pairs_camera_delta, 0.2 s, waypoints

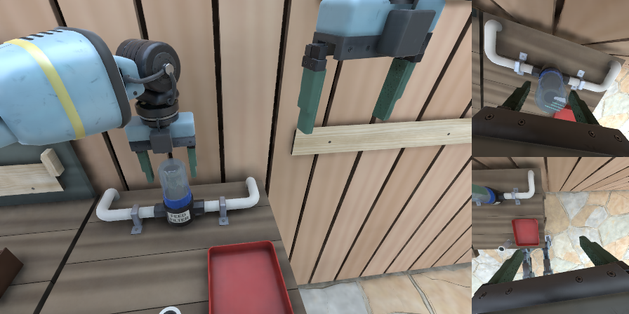R 142 -53 281, 0 82 58, 95 -18 26, 110. L -131 33 450, 0 82 57, 98 -11 15, 75. Base. Camera 1181, 0 -82 -58

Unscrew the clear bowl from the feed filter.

R: position x=+0 y=+0 z=+0 | L: position x=+0 y=+17 z=+12 rotation rx=+0.1 ry=+0.4 rz=+0.4 | base forward=+0 left=+0 turn_left=+0.0
